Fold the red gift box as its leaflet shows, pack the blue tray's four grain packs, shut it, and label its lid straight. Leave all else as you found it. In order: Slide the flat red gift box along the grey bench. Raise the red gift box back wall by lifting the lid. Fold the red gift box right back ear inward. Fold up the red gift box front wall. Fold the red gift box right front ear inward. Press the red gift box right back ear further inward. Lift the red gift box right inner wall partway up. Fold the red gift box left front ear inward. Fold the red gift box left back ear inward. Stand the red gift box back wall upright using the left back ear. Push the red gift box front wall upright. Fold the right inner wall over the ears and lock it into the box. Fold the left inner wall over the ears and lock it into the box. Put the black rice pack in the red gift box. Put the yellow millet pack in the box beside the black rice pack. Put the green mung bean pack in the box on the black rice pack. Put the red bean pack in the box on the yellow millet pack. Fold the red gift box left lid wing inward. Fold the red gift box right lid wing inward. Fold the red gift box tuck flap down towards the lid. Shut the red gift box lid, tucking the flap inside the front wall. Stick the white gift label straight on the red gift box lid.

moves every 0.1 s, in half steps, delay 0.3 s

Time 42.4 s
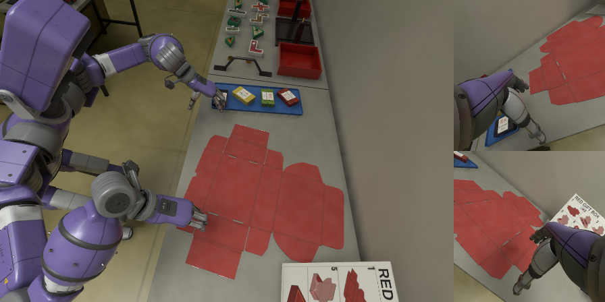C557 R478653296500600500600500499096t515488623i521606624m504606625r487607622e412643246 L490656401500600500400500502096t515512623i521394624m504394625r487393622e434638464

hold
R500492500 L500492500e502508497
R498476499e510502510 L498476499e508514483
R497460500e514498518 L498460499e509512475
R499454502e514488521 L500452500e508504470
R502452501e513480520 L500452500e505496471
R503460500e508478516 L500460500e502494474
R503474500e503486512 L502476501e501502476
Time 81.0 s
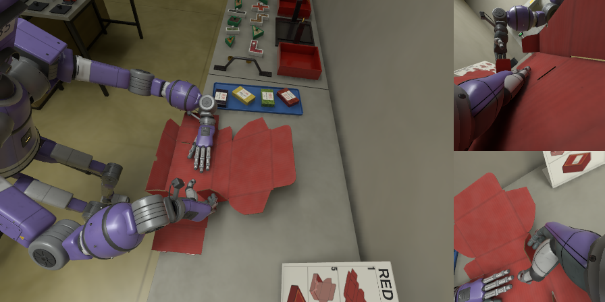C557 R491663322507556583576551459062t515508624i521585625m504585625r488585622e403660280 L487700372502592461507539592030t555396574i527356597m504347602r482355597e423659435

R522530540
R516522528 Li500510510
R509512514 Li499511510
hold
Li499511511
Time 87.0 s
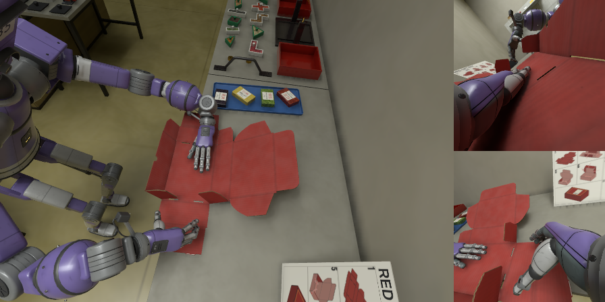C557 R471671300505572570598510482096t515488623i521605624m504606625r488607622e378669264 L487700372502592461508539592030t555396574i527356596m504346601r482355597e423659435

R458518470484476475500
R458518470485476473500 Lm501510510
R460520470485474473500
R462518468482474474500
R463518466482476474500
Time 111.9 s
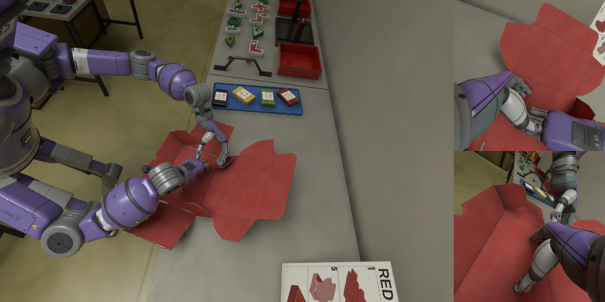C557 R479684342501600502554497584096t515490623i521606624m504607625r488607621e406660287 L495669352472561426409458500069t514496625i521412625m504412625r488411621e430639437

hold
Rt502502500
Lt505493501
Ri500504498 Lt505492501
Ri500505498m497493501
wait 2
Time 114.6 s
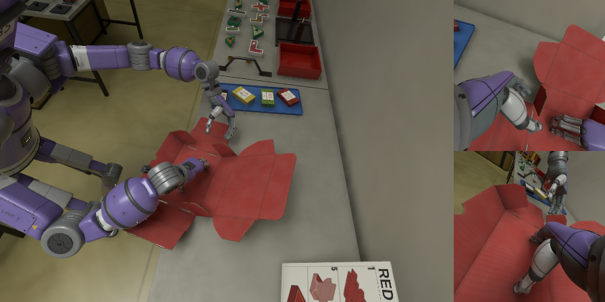C557 R479684342503600502554497584096t515489622i521601626m504606626r488607621e406661287 L502665378473562426409459499067t516494625i521412625m504412625r488411621e426637447

Rm499495501
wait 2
R500526497
hold
R500526497495498506500 L502502501500498500500
R502526497496496505500 L499502504500496500500
R504526498496494505500 L497504508500492500500
R507526498495492506500t499504501m499496502 L495504506500490500500
R507526498496488505500 L494502508500488500500
R510526497496486505500t496504501m499498502 L493502510499488502500
R510526497494484505500 L491504511500486503500
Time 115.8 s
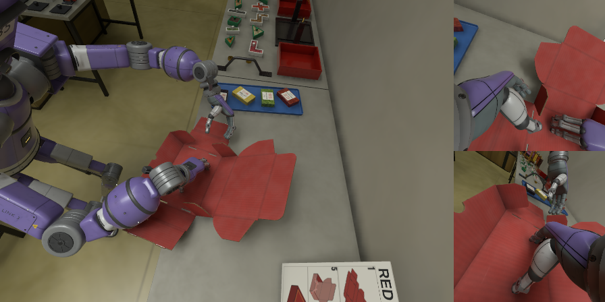C557 R480684342503600502551497586096t519488622i521601626m504605625r488607621e407660288 L502665379476562425409459496067t516494625i521412625m504412625r488411621e425637449

R510526497494484505500t494504500m499501501 L491504511502486501500
R508526499494486505500t495503500m499503501 L493502510500488500500
R508528499495488506500t495503500m499505501 L492502507500490500500
R508528499495488506500m499506501 L494504505499492502500
R506528499494492505500m499508500 L498504506500494500500
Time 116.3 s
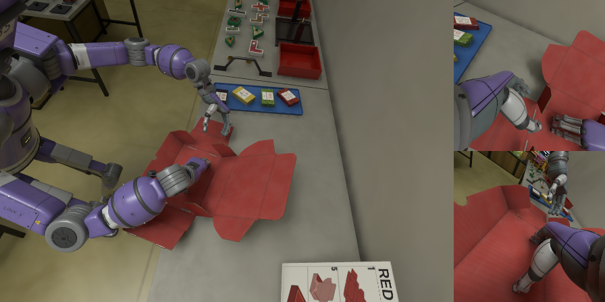C557 R482684342503600502540497592096t517490623i521601626m504601626r488607621e409657290 L499665381485562423410459485067t516494625i521412625m504412625r488411621e422637455

Rt495502500m499509500 L500504503500496500500
R503528500495498504500t495502500m499511500 L503502500
Rm498512500
Rt494502500m498513500
hold
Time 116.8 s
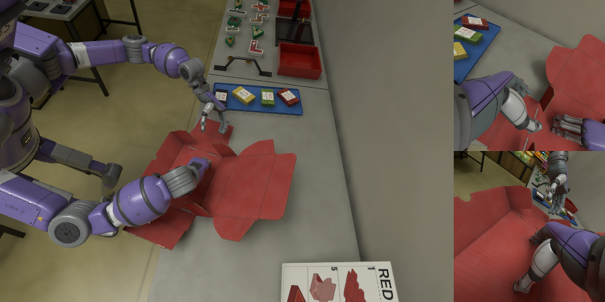C557 R483684342502600503533497594095t517491622i521601626m504600625r488607621e411655292 L497665383490562422411459479067t516494625i521412625m504412625r488411621e419637458

Rm499510500
Rt494502500m499506499
L506504499
Ri500505499m500501500
Ri500506498m500499500
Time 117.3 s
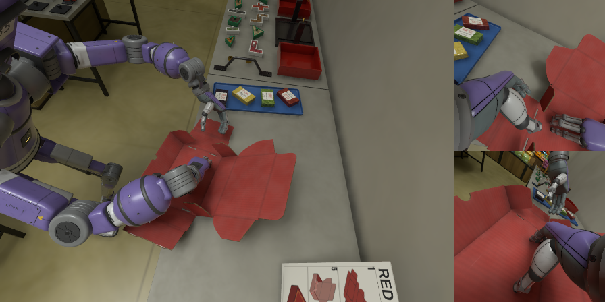C557 R484684342502600502533497594096t516490622i521601626m503610626r488607621e412655293 L498665383490562422411459478067t516494625i521412625m504412625r488411621e419637458

Rm501497501
Rm501496501
Rt496503500i500499500m501495501
Rm501494502
R498524496m501492502
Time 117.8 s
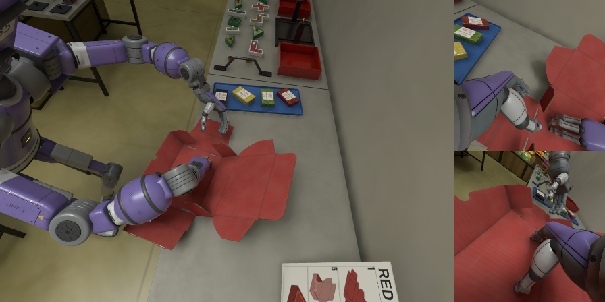C557 R484684342502600501533499594096t515490622i521607624m503613624r488607621e412654293 L498665383490562422411459478067t516494625i521412625m504412625r488411621e419637458

Rm501491502
Rm501490503
Rm502488503
Rt497503500m502487503
Rm502486503
Rm502485503
Rm502484503
Rt497504501m502483504
Rm502483503
Rm502483503
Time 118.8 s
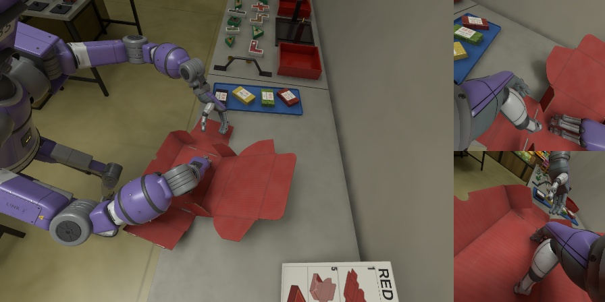C557 R484684342502600501533498594096t515489622i521606624m503612624r488607621e412655293 L498665383490562422411459478067t516494625i521412625m504412625r488411621e420637458

Rm502484503
Rt498504501
hold
Rm502487502
Rm502489502
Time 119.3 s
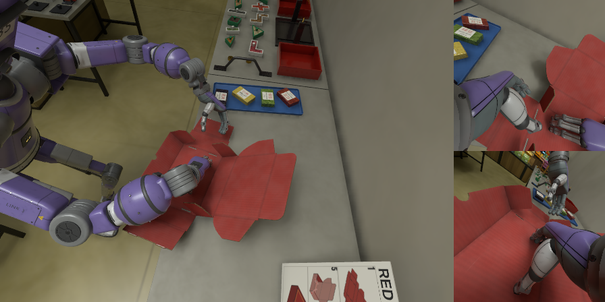C557 R484684343502600502533497594096t515489622i521606624m504606625r488607621e412655293 L498665383490562422411459478067t516494625i521412625m504412625r488411621e420637458

Rm502492502
Rm501493502
Rm501494502
Rm501495502
Rm501496501
Rm501497501
Rm501498501
Rm501499502
hold
Rm501500502
Rm500501502
hold
Rm500502501
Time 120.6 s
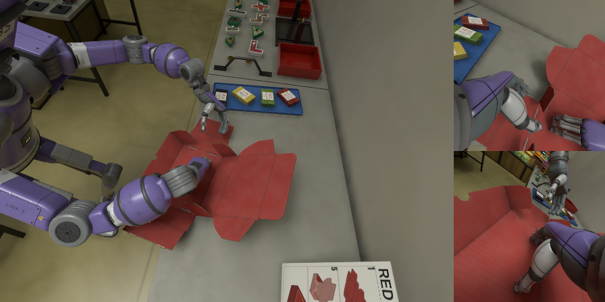C557 R484684342503600503533497594096t515490623i521606624m505602626r488607621e412655293 L498665382490562422411459478067t516494625i521412625m504412625r488411621e420637458

Rt498502500m500503501
hold
Rm500504500
Rm500505500
hold
Rm500506500
Rt499501500
Rm500507500
hold
Rm500507500
Rm500508500
hold
Rm499509500
hold
Rm499508499
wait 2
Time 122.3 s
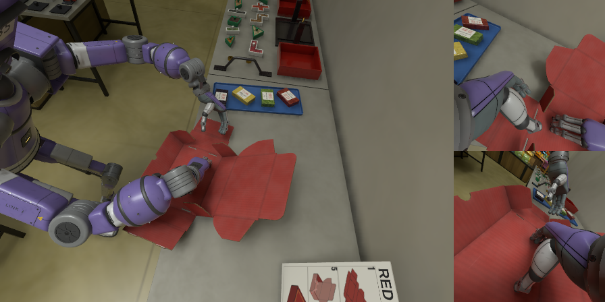C557 R484684342502600502533497594096t515491622i521606624m504606626r488607621e412655293 L498665382490562422411459478067t516494625i521412625m504412625r488411621e420637458

Rm500503500
Rt500502501m500501501
Rm500499501
Rm500498501
Rm500496501
Rm501495501
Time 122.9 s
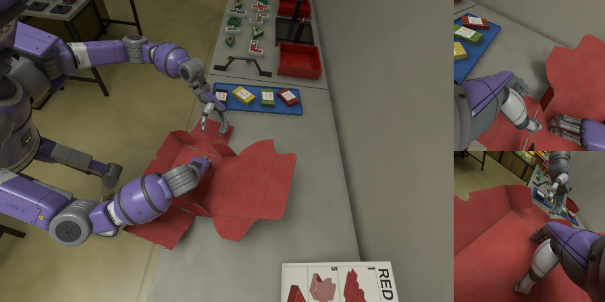C557 R484684342502600501532498595096t515490622i521606624m504612624r488607621e412655293 L498665383490562422411459478067t516494625i521412625m504412625r488411621e419637458

Rm501494502 L504502501
R498524496496500505500m501493502 L526510502
R498522496492500507500 L552520505
R500520497490500507500t501502500m501491503 L566526506e529500452
R500518497487500507500m501489503 L568526507e530498448
R498516499487498507500t500499501m500488504 L550528508
R497518498487500507500t500497501m500487504 L526536505
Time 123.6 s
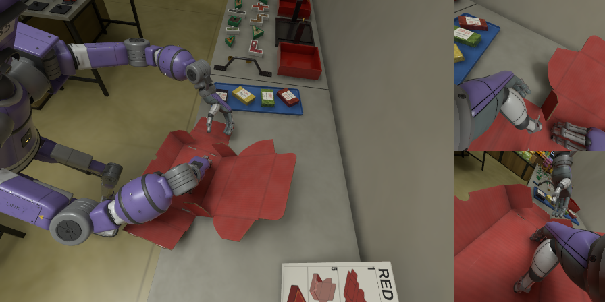C557 R484684342501600500533500595096t515491623i521606624m504613623r488607621e412654293 L505668383490562422412458479067t516494625i521412625m504412625r488411621e422638455

R497518498t500497500m500486504 L510534503
Rm500486504 L502532501
Rm500485504 L493520502
Rm500485504 L486510505
Rm500484504 L483504509
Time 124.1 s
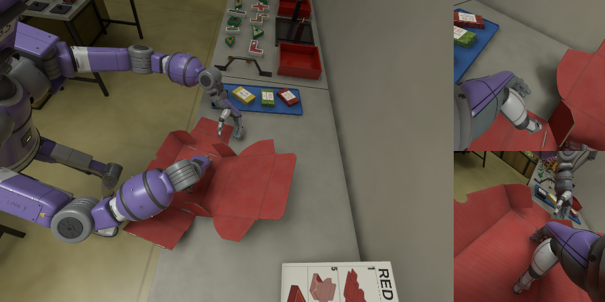C557 R484684343500600497533503594096t515489623i521606624m504611624r488607621e413653295 L513675385490562422412459479067t516494625i521412625m504412625r488411621e426640446

Rm500483503 L479504511
Rm500483503 L477504513
Rm500482503 L476504515
L475506516r498500500
Rm500483503 L475506516
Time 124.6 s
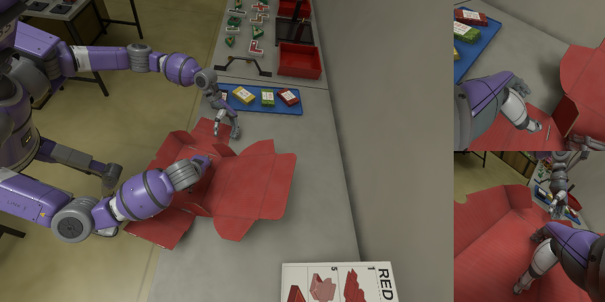C557 R484683343500600497532503595096t515488623i521606624m504609625r488607621e413653295 L509677387491562422411459478067t516494625i521412625m504412625r489411621e423641450

L479506514r497501501
L486506512r497502501
L491506508r496503500
Rm499487502
Rm499488502 Lr496503500
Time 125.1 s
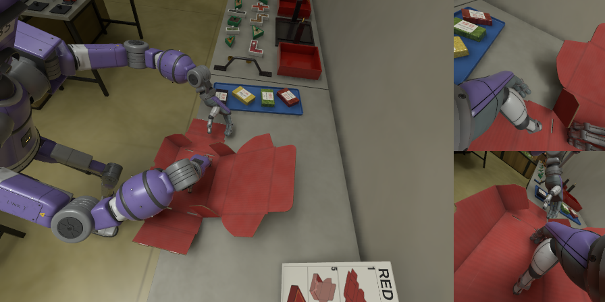C557 R484683343500600497532503595096t515488623i521606624m505605626r488607621e413653295 L503676389491561422411460479067t515494625i521412625m504412625r490409622e419642457

Rm499489502 Lr495503500
L500506503r495504500
Rm499490502 L505496494491502498500
Rm499491502 L510484480477508490500
L513474467469512484500r498504500
Rm499493502 L515470464466512482500r502500500
L516470467466512482500r503498500
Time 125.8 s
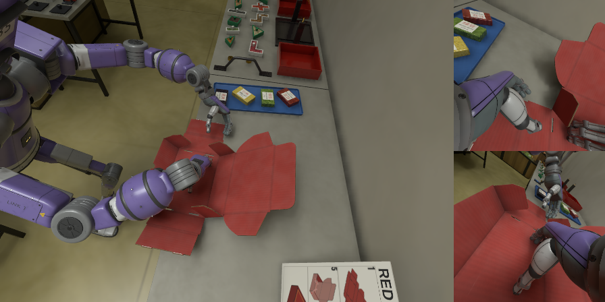C557 R484683343500600497532503595096t515488623i521606624m504603625r488607621e413653295 L502676389491560420410460481067t515494625i521412625m504412625r486410622e418642458

Rm499493503 L516472467466514482500
Rm499494503 L517474468466514482500
L517476465466512482500
Rm498494502 L515480464469512481500
Rm498494502 L514482463472512484500
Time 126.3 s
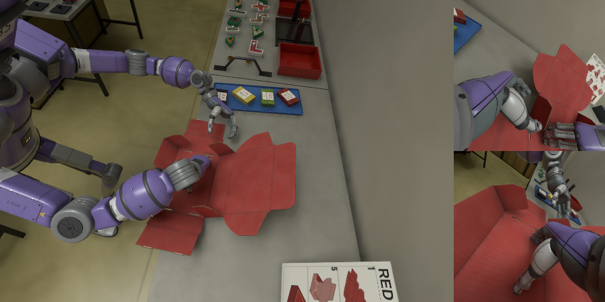C557 R484683343500600497532503595096t515488623i521606624m504604625r488607621e413652295 L505667380488536407404473502067t515494625i521412625m504412625r487412622e418650453

Rm498495502 L505490454480508490500e510514457
L494498445489502494500e503512477
Rm498496502 L482506448
L474508462500500500500
Rm498496502 L468504483
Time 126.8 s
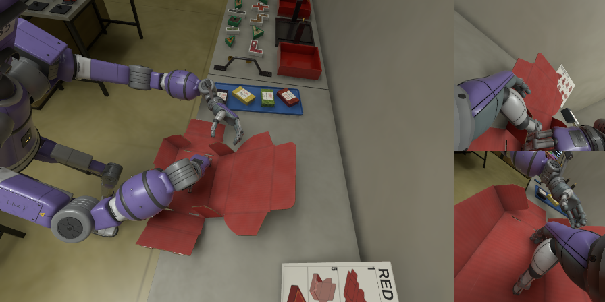C557 R484683343500600497532503595096t515488623i521606624m504604626r488607621e413652295 L508660370481513403402490517067t515494625i521412625m504412625r487412622e421658440

Rm498497502 L463498499
L458494508
L456494509
R499512494m498498502 L454498508
R499498494 L453502509
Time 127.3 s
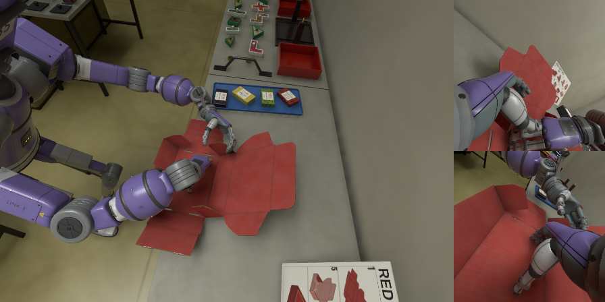C557 R484683343500600497532503595096t515488623i521606624m504605626r488607621e413652295 L500661362482512402402492517067t515494625i521412625m504412625r487411622e418661444

R496476492494506505500m498497501 L454510510
R489452489496514502500 L457518510e472502534
R479434481501524498500m501501499 L468518506
R469434474505532496500m502503499 L482514504
R466438472508536496500 L494510501
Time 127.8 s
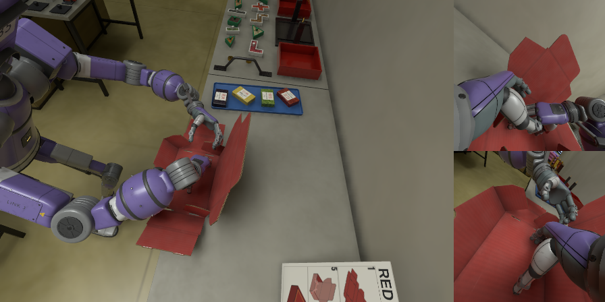C557 R483682342498600495533505594096t515488623i521606624m503604627r488607621e414651294 L488659364482512402402492517067t515494625i521412625m504412625r488411622e410662455

R465440473508538496500t500501500i500498501m501500499r500498500
R456448489509536495500 Lr497500500
R444458507509532495500t500504501i500496501r500497500
R428474531509528495500m500497500r500496500 Lr496500500
R417488552509522495500t500505501i500497501m500498500r500497500
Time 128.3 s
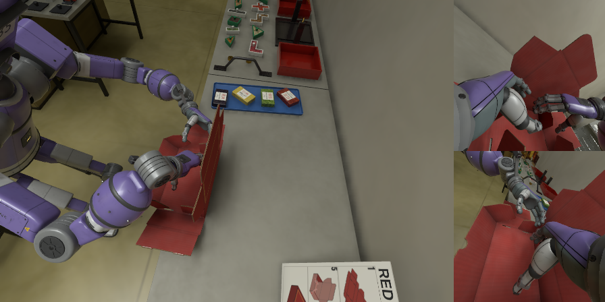C557 R476665336501600500559500581096t515489623i521606624m504605626r488607621e408652282 L483661365482512402402493517067t515494625i521412625m504412625r489411622e407663458

R409498566509520492500t500504500i500496500m500495500r500495500
R410502572509518492500t499504501i500497501m500499500r500494500 Lr496500500
R415512578509518492500t500513502i500492501m500496500r500495500
R424522580506516492500t500504500i500497500m500496500r500496500
R428530584506516492500m500495500r500496500
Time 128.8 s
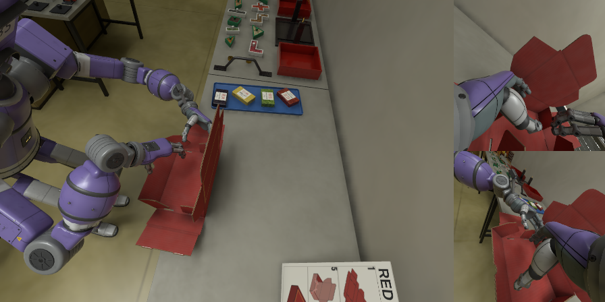C557 R457658345509599507576489564091t516495624i521600626m504602625r488601621e401659278 L483661365482512402402493518067t515494625i521412625m504412625r488412621e407663458

R434536583507518490500t500498499i500499499m500495500
R450548565507520488500t500499500i500501500m500499500e488542546 Lr496499500
R469562544508520486500t500511501i500495501m500497500
R482576529508522483500t499500500i501500500m499500500
R494580521508524483500t500509500i500494500m500496500
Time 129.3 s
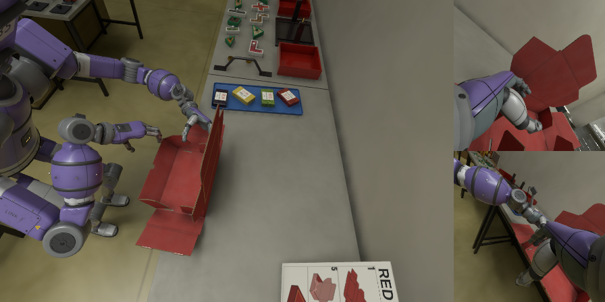C557 R436664366519597511584478549079t515500625i521594626m504595625r488593621e400670290 L483661365482512402402493518067t515494625i521412625m504412625r488412621e407663458

R513554510505518486500t501519499i500489500m500493500
R531514499t500496499i500502499m500499500
R542494492t499491499i500503499m500501500r500498500e514486488
R546488490501500498500t499487499i500506499m500503500r500500501e520480487
R549492489i500502500 L499514502498500496500
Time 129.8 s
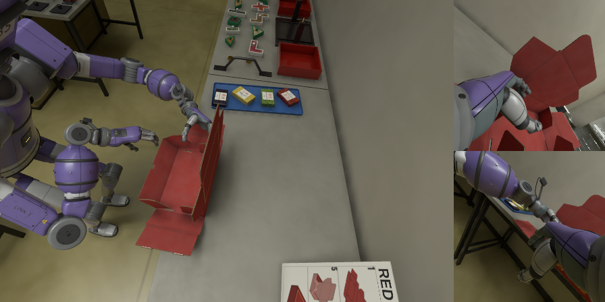C557 R433681374534593512588464531061t516512625i521587626m504590625r488593621e390682294 L483661365482512402402493518067t515494625i521412625m504412625r488412621e407663458

R544494491 L496518502497502488500
R536498492r499501500 L495520504496504482500
R528500493 L495520504496504479500
R518500496 L495522504496502479500
Rr499502499 L495522504495502481500r497500501
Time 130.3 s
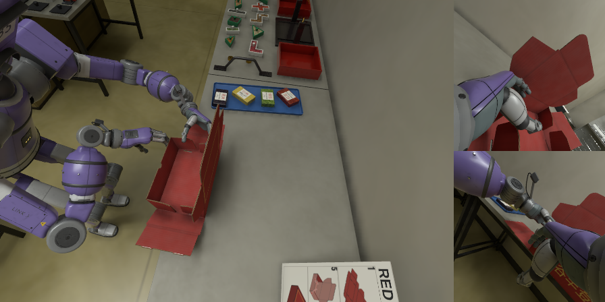C557 R444679372536593513587462530075t515502624i521592625m504592625r488592622e393678292 L483661365482512402402499518067t515494625i521412625m504412625r487411621e405665457

R497494500 L498520503495502484500
R492482501 L499516502496502489500
R483458502 L499514502498502496500r497503500
R479438501499498502500t500499500i500501500m500501500r499502500e532476514 L502510501500500500500
R485430483496488505500t500493500i500506500m500507500r500507500e533460493 L502508501500500500500r497504500
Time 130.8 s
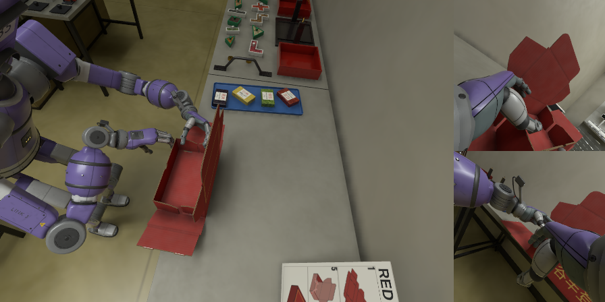C557 R447678371536593513587462530075t515502624i521592625m504592625r487592622e394677291 L481664366482512402404520520067t515494625i521412625m504412625r487409622e401675451

R499430459494478508500t500489500i500507501m500511500r501508500 L502506501500502497500t498501500r498504500
R511432436493470512500r501507500 L500504500499502494500
R518436428493466512500i500504500r500504500 L500504500498500493500
R522432421492464514500i500503499r500502500 L500504500499500494500
R521434423492464514500 L502504501t496501499r500501500
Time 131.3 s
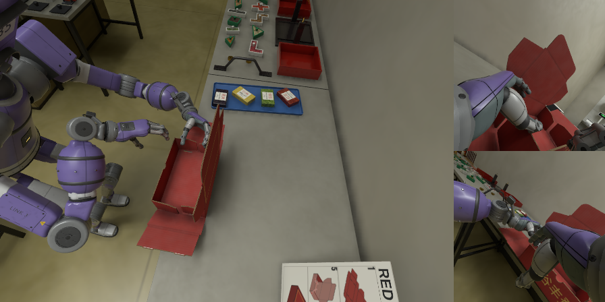C557 R444663367532594513586465538088t515495624i521598626m504599626r487599621e400670290 L481665366481512403406526521068t517494625i521412625m504412625r486411622e401676448

R521438420491464511500 L502504501
R518450418493468510500t500502500m500498500r500498500 Lt495501499r501500500
R515470411494478505500t500503501i500501500m500499500r500497500
R513488404494486501500t500511502i500498500m500497500r500495500 Lt495502499r501500500
R511506397495494496500t500504500i500500499m500496500 Lt494502500r501500500
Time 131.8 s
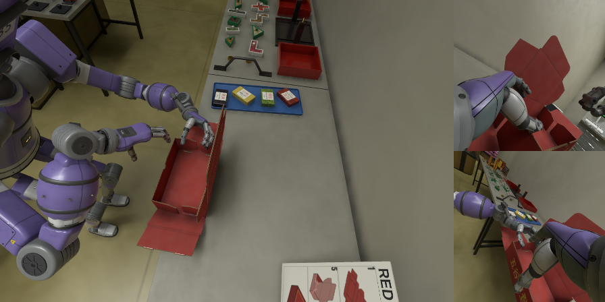C557 R449646347517598514572478566096t515491624i521600626m504603625r487603621e401654273 L481664367481513403407529522067t517494624i521412625m504412625r485413622e400677448

R511516390496498495500t500502499i500497499m500495500r500497500 Lt494503500
R510520389495500494500t500497499i500500499m500499500r500498500 Lr501500500
R508520390495500494500t500510501i500493501m500496500 Lt494503499
R508522388495500494500t500501500i500498500m500499500
R509522386495502494500t500498499m500499500 Lr500499500
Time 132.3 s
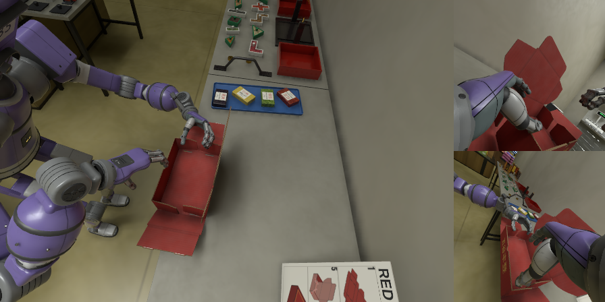C557 R452643321516598511564481575085t515498625i521599625m504598625r488598621e390650260 L481664367481513403407529522067t516494624i521412625m504412625r487412622e400677448

R511522387495502494500t500495499
R511520390495500494500
R511520387495500494500
R510522389495500494500
R511528397496500492500 Lt494503499r499501500
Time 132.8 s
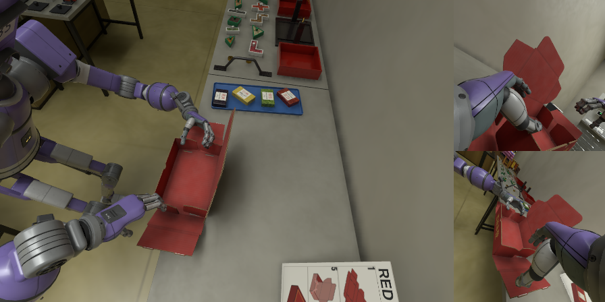C557 R455649292522597508563480575082t515498624i521596625m504596625r488597621e375650251 L481664367481513403407529522068t515494624i521412625m504412625r488411622e400677448

R513536411497500490500
R517560452500500487500
R520586493504500485500
R523604520508500483500 Lt494503500
R522606527509498482500
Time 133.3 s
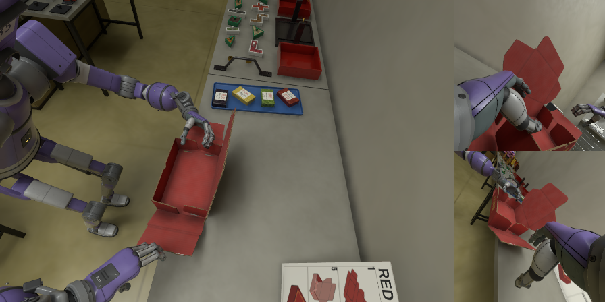C557 R458655264529595505561477576083t515498624i521596625m504596625r488597621e368650248 L481664367481513403407529522067t515494624i521412625m504412625r488411622e400677448

R514574518507498488500
R505530509502500494500
R500504503 Lt498500500i500501500m500501500
Lt500495500i500504500m500502500
Lt501490500i500507500m500503500
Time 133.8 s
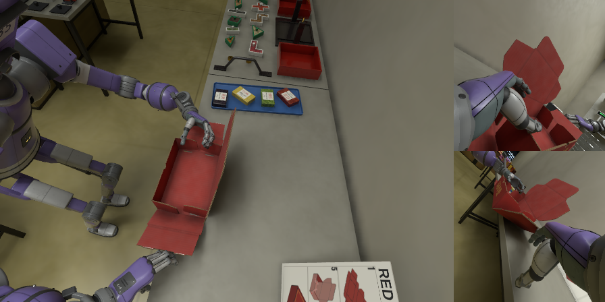C557 R463678266542590511556464575083t515498624i521596625m504596625r488597621e363664254 L481664367481513403407529522068t515495625i521412625m504412625r487411622e400677448

Lt500490499i500505500
Lt499495499i500501500m500501500
R500498500 Lt499502500i500498500m500499500
Lt499505500i500497500
Lt499506500i500497500
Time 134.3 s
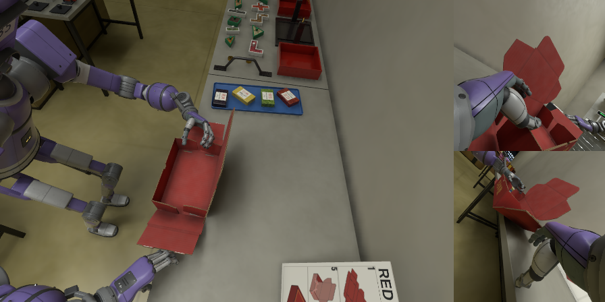C557 R463679267543590511556464575083t515498624i521596625m504596625r488597621e363664254 L481664367481513403407529522055t516486625i521418625m504414625r488411622e400677448

Li500497500m500499500
Lt498504500
Lt498504500m500499500
R504490505500498500500t500497500i500503500m500503500r500503500 Li500499500
R511466516500494500500 L503506500498500499500
